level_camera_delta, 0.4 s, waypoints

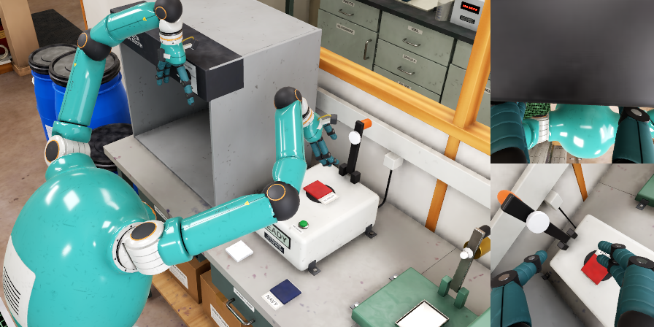R 245 913 1272, 59 79 17, -14 31 -94, 77, tips 0 -48 145, 12 46 147, -12 46 147. L -200 752 1337, 0 100 0, 61 0 -79, 126, tips 0 75 145, 12 -74 147, -12 -74 147. Camera 1191, 0 60 80, 100 1 0

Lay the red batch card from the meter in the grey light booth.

R481540488507536536500t500500500i500501500m500500500 L500500500
